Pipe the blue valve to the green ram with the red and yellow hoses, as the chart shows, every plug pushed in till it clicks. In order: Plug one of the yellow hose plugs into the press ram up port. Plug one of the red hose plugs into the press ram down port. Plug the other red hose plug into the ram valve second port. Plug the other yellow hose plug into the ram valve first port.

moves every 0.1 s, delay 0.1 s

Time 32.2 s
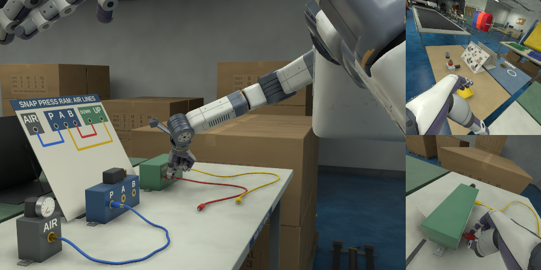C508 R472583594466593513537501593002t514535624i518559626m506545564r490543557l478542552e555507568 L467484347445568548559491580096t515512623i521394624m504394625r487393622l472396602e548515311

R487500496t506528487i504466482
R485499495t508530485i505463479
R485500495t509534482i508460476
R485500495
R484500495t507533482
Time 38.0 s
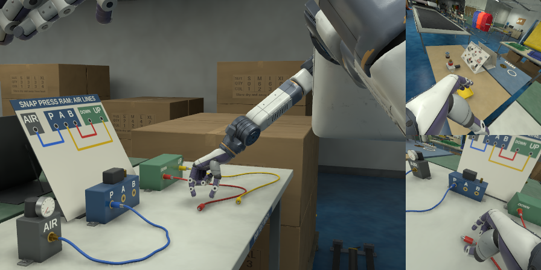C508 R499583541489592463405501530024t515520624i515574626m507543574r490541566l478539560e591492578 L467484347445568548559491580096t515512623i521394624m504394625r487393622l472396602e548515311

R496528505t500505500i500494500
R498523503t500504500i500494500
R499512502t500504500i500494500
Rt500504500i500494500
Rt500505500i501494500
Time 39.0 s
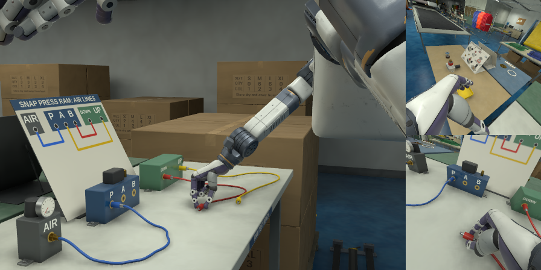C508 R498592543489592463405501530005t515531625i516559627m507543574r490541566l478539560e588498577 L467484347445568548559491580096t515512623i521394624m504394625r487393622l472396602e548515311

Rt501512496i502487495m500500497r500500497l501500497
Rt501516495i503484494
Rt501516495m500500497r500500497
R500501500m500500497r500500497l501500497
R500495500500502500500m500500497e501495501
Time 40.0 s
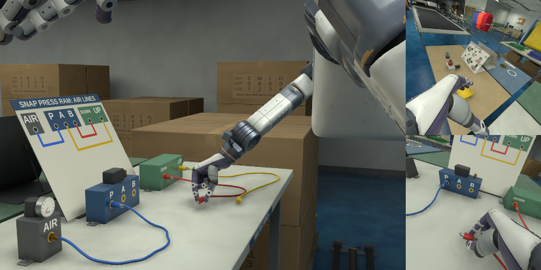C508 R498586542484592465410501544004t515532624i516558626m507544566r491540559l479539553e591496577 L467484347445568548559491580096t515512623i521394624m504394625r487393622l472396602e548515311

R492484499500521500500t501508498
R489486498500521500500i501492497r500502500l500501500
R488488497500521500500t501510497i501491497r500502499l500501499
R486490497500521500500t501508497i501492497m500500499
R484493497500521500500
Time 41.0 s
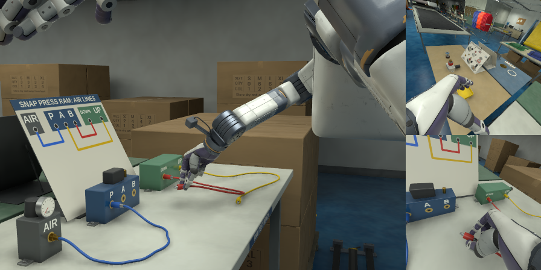C508 R485577541464592483461501592005t515531624i516558626m507545565r490543558l478541552e577506574 L467484347445568548559491580096t515512623i521394624m504394625r487393622l472396602e548515311

R482501497500521500500t501508498
R482501497500521500500e466515484
R482502497501521500500e465514483
R482502498501521500500
R482504498500522500500
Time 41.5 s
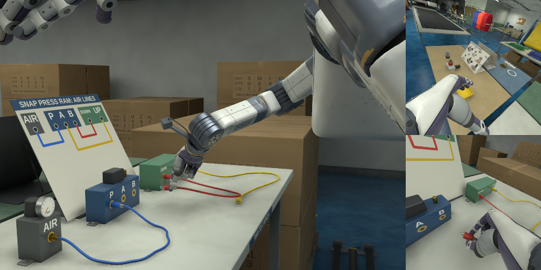C508 R476577540461592497495501600005t515532624i516558626m507545565r490543558l478541553e561515567 L467485347445568548559491580096t515512623i521394624m504394625r487393622l472396602e548515311

R482504499500521500500t501507499
R483506499500520500500
R484506501501519500500
R483510503500514500500
R481512504500508500500e481503484
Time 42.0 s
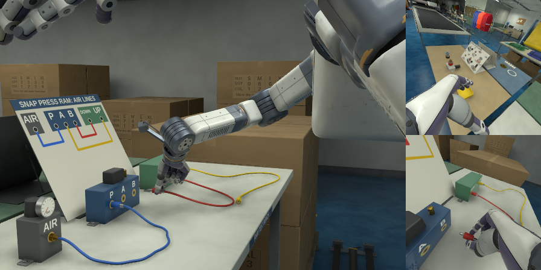C508 R467580540462592511529501596005t515532625i516558626m507545565r490543558l478541553e547522556 L467484347445568548559491580096t515512623i521394624m504394625r487393622l472396602e548515310

R485510504
R491504503t501508498
hold
hold
hold
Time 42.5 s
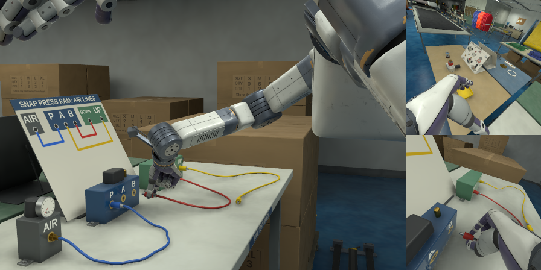C508 R462583542462592512533501594005t515532625i516558626m507545565r490543558l478541553e542523551 L467484347445568548559491580096t515512623i521394624m504394625r487393622l472396602e548515311

hold
R493499501500500499500
R487499503500500498500
R485499504
R488500504
R492500502
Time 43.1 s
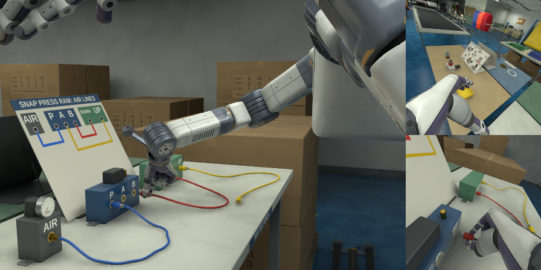C508 R459583543464592512533501594005t515532625i516558626m507545565r490543558l478541553e539522549 L467484347445568548559491580096t515512623i521394624m504394625r487393622l472396602e548515311

R496499502
R497499501
R496500502
R496500501
hold
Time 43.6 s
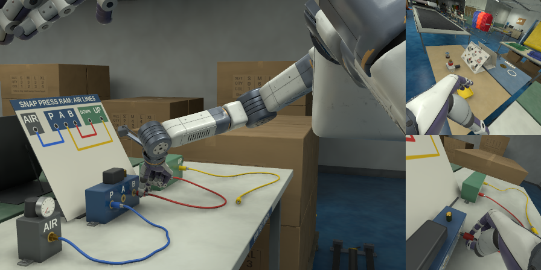C508 R456583544464592512533501594005t515532625i516558626m507545565r490543558l478541553e537522548 L467484347445568548559491580096t515512623i521394624m504394625r487393622l472396602e548515311

hold
Rt502509497i501491497
Rt502508498i501493498r500500499
R498500500t503512496i502488496r500499500
R495500500t504520493i504480492
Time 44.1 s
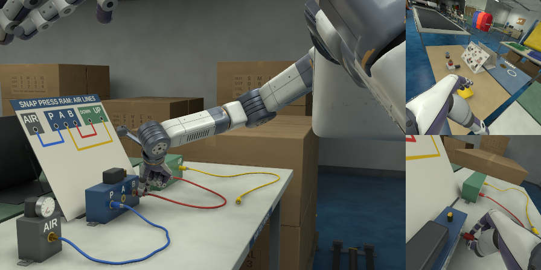C508 R456582544464592512533501594004t515532624i516558626m507545565r490543558l478541553e537522548 L467484347445568548559491580096t515512623i521394624m504394625r487393622l472396602e548515311

R493500499t505529488i506471486
R491500499t505531486i506467483m500500499r500501499l501500499
R489500499499500500500t505533484i505464479r500501498
R488500499t507537481i508461476m500500498
R487499498l500501499
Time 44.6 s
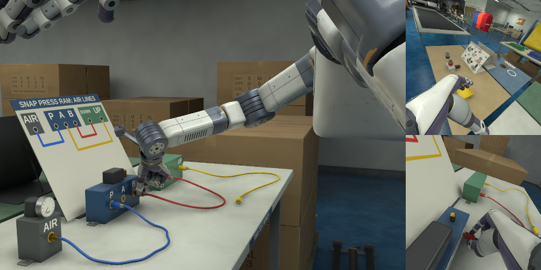C508 R454583544465593512534501594002t514534624i516558626m507545564r490543557l478541552e536522546 L467484347445568548559491580096t515512623i521394624m504394625r487393622l472396602e548515311

R486499497i509461477
R485500497t507535481i509460476
R484501496
R487501495500499501500
R488500494t507531483
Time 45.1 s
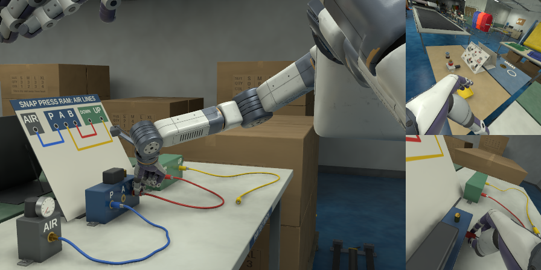C508 R452583543466593512535501594000t512539622i515563627m507545563r490543556l478542551e533522544 L467484347444568548559491580096t515512623i521394624m504394625r487393622l472396602e548515311

R490500496
R491500500
R494500501
R498501502
R500501501
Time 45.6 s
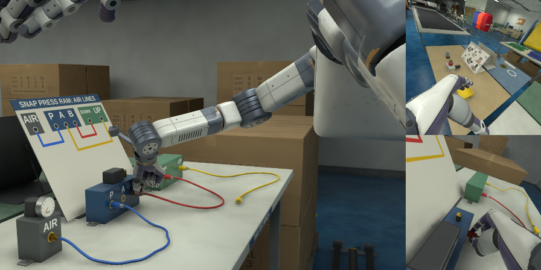C508 R451582543465593513535500594000t511542621i515565627m507545563r490543556l478542551e533522544 L467484347444568548559491580096t515512623i521394624m504394625r487393622l472396602e548515311

R501501501
R501501501e501497504
hold
hold
hold
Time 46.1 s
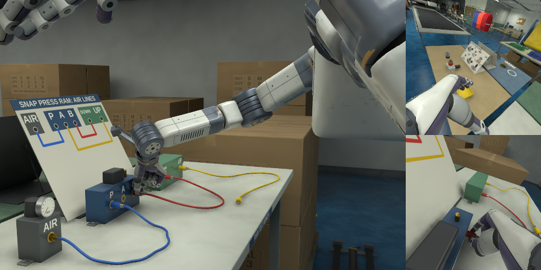C508 R452583543464593512534501594000t513541621i515564627m507545563r490543556l478542551e534521546 L467484347445568548559491580096t515512623i521394624m504394625r487393622l472396602e548515311

Re503506498
Re507516493
R500500500e510525488
Re511528485
Re510527482
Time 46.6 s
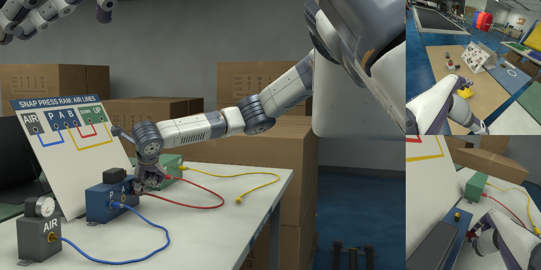C508 R452582543464593512534501594000t513540622i515563626m507545563r490543556l478542551e536526543 L467485347445568548559491580096t515512623i521394624m504394625r487393622l472396602e548515311

Re509526480
Re509525478
Re508524476
Rt505528486i509458479e507522474
Rt503521491i506465485m500501499r499501499l500500499e506521472
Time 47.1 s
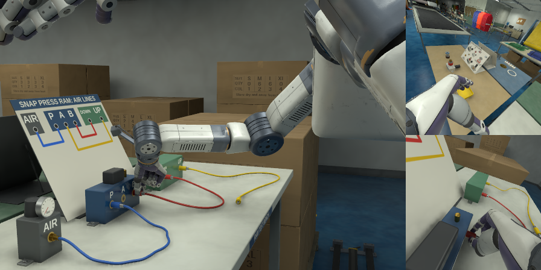C508 R452582543464593512534501594000t513540622i515563627m507545563r490543556l478542551e541539534 L467484347445568548559491580096t515512623i521394624m504394625r487393622l472396602e548515311

Rt502513495i505473490e505519470
Rt502515494e503518468
Rt503521491i505472488e502516466
Rt504525488i506469486l500500501e501514465
Rt504529486i507465483m500500501e499510464
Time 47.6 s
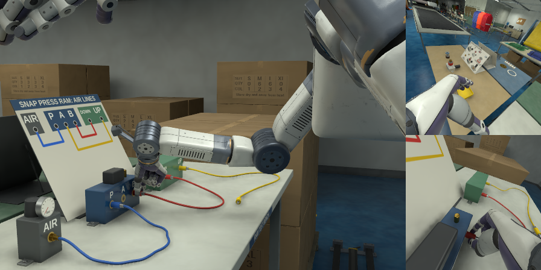C508 R452582544465593512534501594001t513537623i515562627m507546562r489544555l478542550e543548519 L467484347445568548559491580096t515512623i521394624m504394625r487393622l472396602e548515311

R499501499t503522490i505473489e498507466
R500501499t501506498i501492498m500499500l501500500e499504478
R501501500t500498500i500501500m500500499l500500499e501503491
Rt500496500i500503500
R502498501t500495500i499506499m500500501l500499500
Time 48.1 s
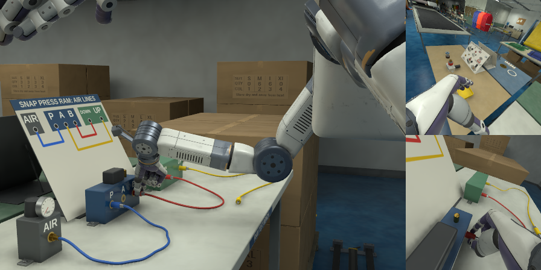C508 R452583544464593512534501594003t513536623i515563627m507545562r489544555l477542550e543551507 L467485347445568548559491580096t515512623i521394624m504394625r487393622l472396602e548515311

R508491501t501483501i500515498m500500504r500499502l501498503
R515484501500499500500t502483501i500512499m499499508r501498506l501498506
R523484501500494500500t502489501i500507499m499499506r501497508l501499504
R529488502500488500500i500500501m499500506r500499505l501499506e535514514
R533493505500483500500i500498500m500499505e545515524
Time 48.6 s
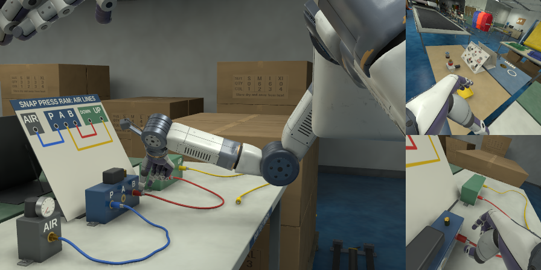C508 R459577544464593510529501596026t515519624i515576625m506544569r490541562l478540555e548554508 L467485347445568548559491580096t515512623i521394624m504394625r487393622l472396602e548515311

R533495507500480500500m500499505r500500502l501499504e548512527
R532497507500478500500m500500502r500500502e549509526
R531498507500478500500m500500502r500500502e550505524
R531498507500478500500r500500502e550501524
R531498508500479500500m500500501e549497525
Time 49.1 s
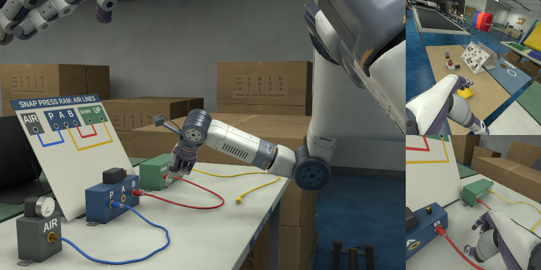C508 R475576547463593498495501600025t515519624i515574625m506543574r490541565l479539559e571559519 L467484347445568548559491580096t515512623i521394624m504394625r487393622l472396602e548515311

R532499508500479500500r500499501e550493526
R531500508499479500500
R531500508499478500500
R531500508499478500500
R531500508500478500500
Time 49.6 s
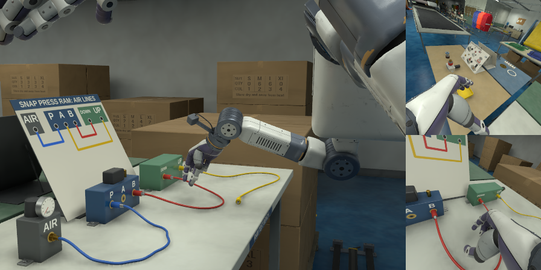C508 R490575550466593484460501592025t515519624i515574625m506543574r490540566l479539559e594555532 L467484347445568548559491580096t515512623i521394624m504394625r487393622l472396602e548515311

R531500507500479501500
R531501507500479501500
R531501508499479500500
R530501508499479500500
R530502508499479500500e533450529
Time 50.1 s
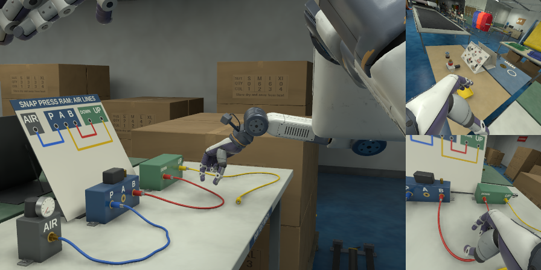C508 R505575554474593473430501571025t515519624i515574625m506543574r490540566l479539559e617541545 L467484347445568548559491580096t515512623i521394624m504394625r487393622l472396602e548515311

R530504507500479500500
R530504507500478500500
R530506507499478500500
R528508507499479500500
R524513506500480500500
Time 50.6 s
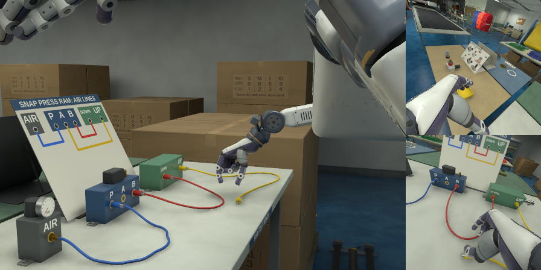C508 R521578557485592465409501541025t515519624i515574625m506543574r490540566l479539559e630515558 L467484347445568548559491580096t515512623i521394624m504394625r487393622l472396602e548515311

R519516505500481500500
R512517503500484500500
R505515502499488500500
R501509500499493500500
hold
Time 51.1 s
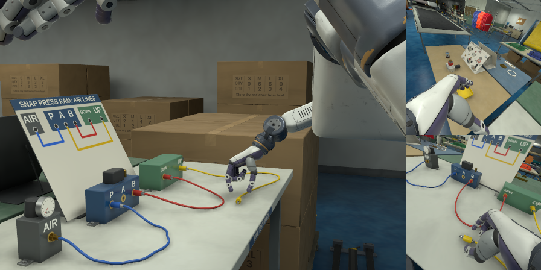C508 R528585559495592462401501516025t515519624i515574625m506543574r490540566l479539559e628506563 L467484347445568548559491580096t515512623i521394624m504394625r487393622l472396602e548515311

hold
R500502499i500499500
R498511500501499500500t500504500i500495500
R496520501
R496520501500499500500t500504500i500495500
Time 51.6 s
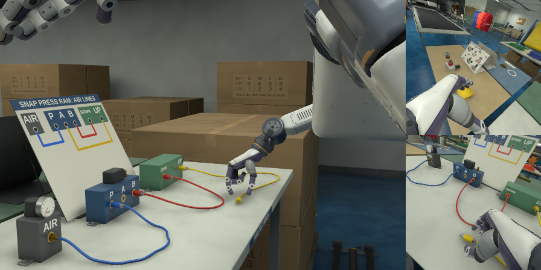C508 R527587558496593462401501514022t515521624i515572625m506543574r490540566l479539559e627508563 L467484347445568548559491580096t515512623i521394624m504394625r487393622l472396602e548515311

R498513500t500503500i500495500
R499506500t500503500i500495500
R500502499t500503500i500495500
Rt500503500i500495500
Rt500503500i500494500
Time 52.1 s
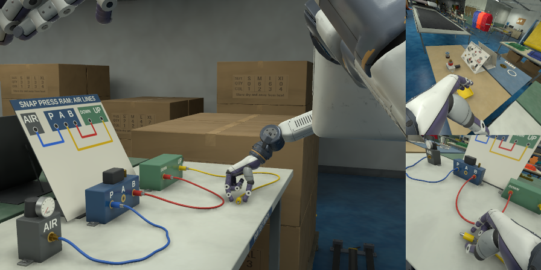C508 R526592559495592462401501514014t515526624i515566626m506543574r490540566l479539559e625514562 L467485347445568548559491580096t515512623i521394624m504394625r487393622l472396602e548515311

Rt500504500i500494500
Rt500499500i500493499
Ri501493499
Ri501493499
hold
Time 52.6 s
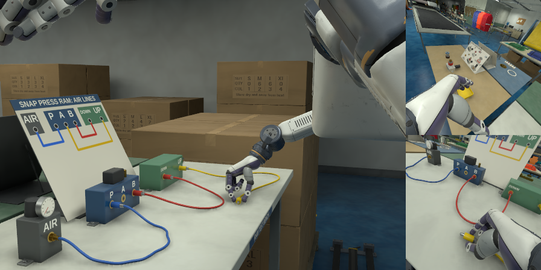C508 R526592558495592462401501514008t515528624i516558625m506544574r490540566l479539559e625514561 L467485347445568548559491580096t515512623i521394624m504394625r487393622l472396602e548515311

Ri500496500
Rt500503500i500498499
Rt500509498i501493497m500500497r500500498l500501498
Rt501515496i502489495r500500497l501500497
Rm500500497
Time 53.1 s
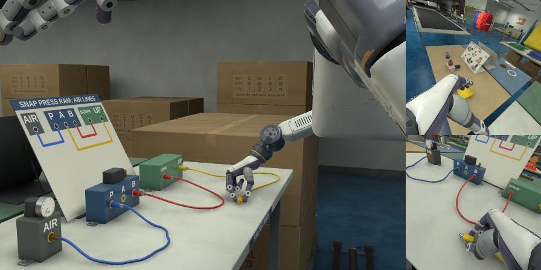C508 R526592558496592462401501514006t516528624i516555625m506544573r490540565l479539558e625514562 L467484347445568548559491580096t515512623i521394624m504394625r487393622l472396602e548515311

Rt501514496i502489496m500500497r500500497l501500497
Rm500500497r500500497
Rm500500497l500500498
Rm500500497r500500497l500500498
R500499500
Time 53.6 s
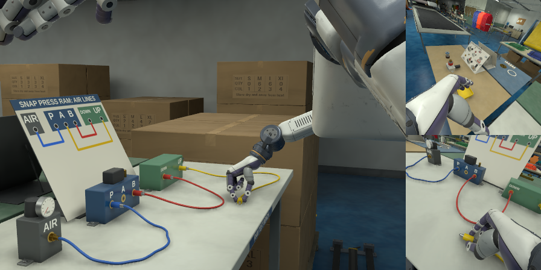C508 R526592558496592462401501514005t516529624i517554625m506544569r490540561l479539555e625514562 L467484347445568548559491580096t515512623i521394624m504394625r487393622l472396602e548515311

R500492500500502500500m500500497r500501497l500501498
R499483500500505500500t500511498i501491497m500500497l500501498
R496477498501511500500t500506499i500495498r500501498e500468513
R491476494500516500500t500505500i500496499m500501498r500501499l500501499e499470512
R484478489499519500500t501505499r499502500l500501500e501493502
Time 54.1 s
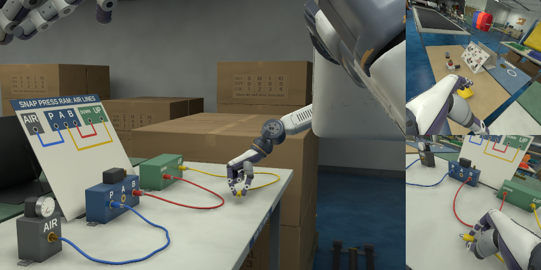C508 R525586558492593463403501524006t515529624i516555625m506544565r490541557l479540552e626507564 L467484347445568548559491580096t515512623i521394624m504394625r487393622l472396602e548515311

R479483487499520501500t501508498i501494498r499502500
R476487486500521501500t501506498i501494498
R475490486500522500500t501505499i501495498
R473493485500522500500m500499501
R472495485500522500500t501506498
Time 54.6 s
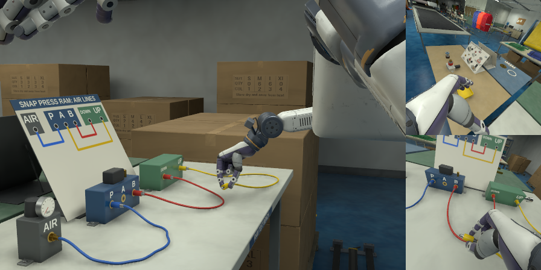C508 R515578552480592467416501555007t515529624i516555625m506545564r490543557l478541552e628519557 L467484347445568548559491580096t515512623i521394624m504394625r487393622l472396602e548515311

R471497484500522500500t502508498i501494498
R472497484501522500500t502509497i501492497m500500499r500500499
R472498484501521500500t501510498i501491497l500500499
R472499484500521500500t501512497i501489496m500501498
R472500484500521500500t501510498i501491497r500501499
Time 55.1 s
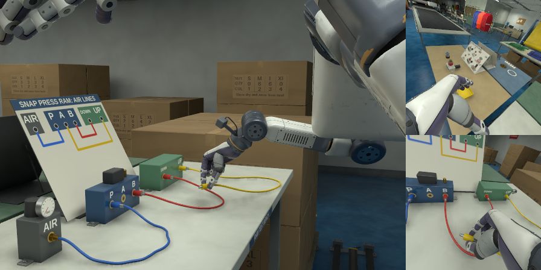C508 R500577544469592477442501581006t515529624i516555625m506544564r490543557l478541552e614546540 L467484347445568548559491580096t515512623i521394624m504394625r487393622l472396602e548515311

R472501483500522500500t501505499i501495499
R472500484501522500500i501496499
R472501484501522500500i501495498m500499501r500500501l501500501
R471501484500521500500r500499501
R471501484500521500500e452509470
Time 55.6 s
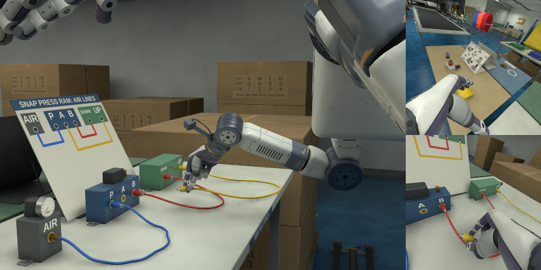C508 R487577537462592490475501597006t515529624i516556625m506545563r490543557l478541551e592560522 L467484347445568548559491580096t515512623i521394624m504394625r487393622l472396602e548515311

R470501484500521500500m500500501e453502481
R471502485500521500500e453496493
R470503487500522500500m500500501l500500501e452492495
R470504488500522500500e452492487
R470505489500521500500i500495499e453491478
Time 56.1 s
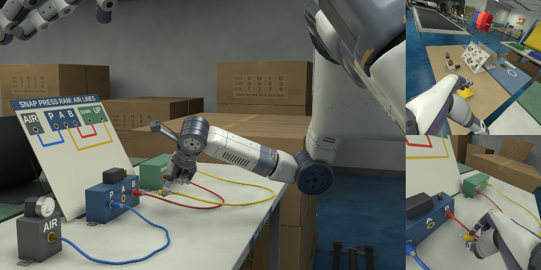C508 R472578530461592504512501599006t515529624i516556625m506544565r490542557l478541552e569560513 L467484347445568548559491580096t515512623i521394624m504394625r487393622l472396602e548515311

R471507490500520500500e457489475
R473510495501514500500e464488482
R476512500501507500500t501507499i501492498
R484510503500503500500i501493498
R491504502t502508498i502492497
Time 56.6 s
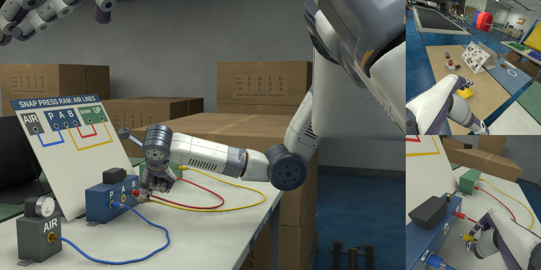C508 R459583528463592514535500594006t515529624i516555626m506544565r490542557l478541553e550555504 L466485347445568548559491580096t515512623i521394624m504394625r487393622l472396602e548515311

R497501501t502507498i501494498m500500499l500500499
hold
Rm500500499l501500500
Rm500500501
hold
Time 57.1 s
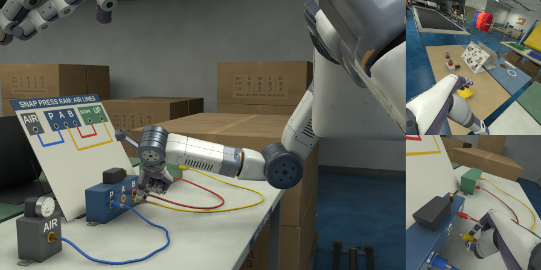C508 R457583528463592513536501593006t516529624i516556626m506544564r490542557l478541552e548554504 L467484347445568548559491580096t515512623i521394624m504394625r487393622l472396602e548515311

R498500501500501499500
R491498501499503498500e486492507
R486497502499504498500e480488509
R486498503i501493497e483489508
R491500503t501506499i501493498
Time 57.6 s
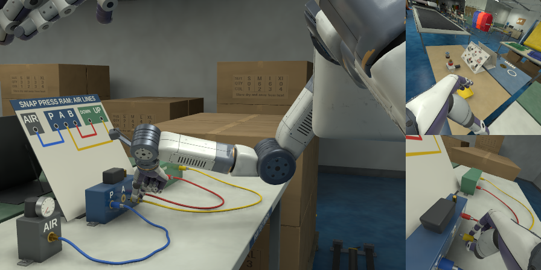C508 R454583529465593514539501592006t516529624i516556626m506544565r490542557l479541552e544552505 L467484347445568548559491580096t515512623i521394624m504394625r487393622l472396602e548515311

R494500502
R496499502i501494498r500500501
R496500502
R496500501
hold
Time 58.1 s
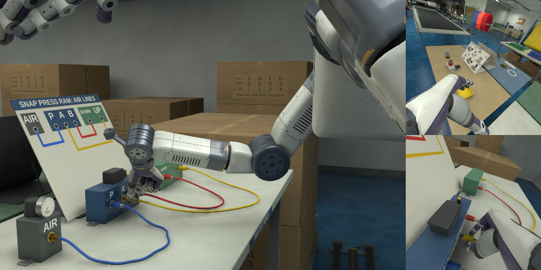C508 R451583530465593514539501592006t516529624i516555625m506545565r490542558l479541553e540550506 L467484347445568548559491580096t515512623i521394624m504394625r487393622l472396602e548515311

Rt501508498
R500500500t500505499i501496499
Rt499504499i500496499m500500499r500500499
Rt499500502i500501502m500499509r500498508l500498507
Rt499501502
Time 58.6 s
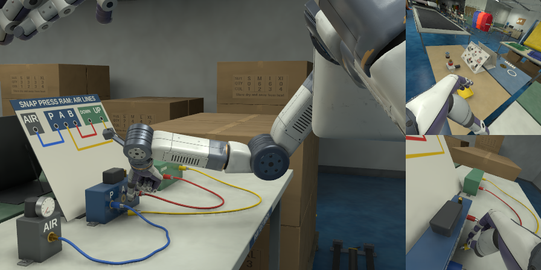C508 R451583530465593514539501592000t516536623i517549624m506544565r490542558l479541553e540549506 L467484347445568548559491580096t515512623i521394624m504394625r487393622l472396602e548515311

Rt499502501
Rt500506500
Rt500503500i500502500
R500501500500497500500t500489500i498516500
R501501499500493500500t500481499i498523500
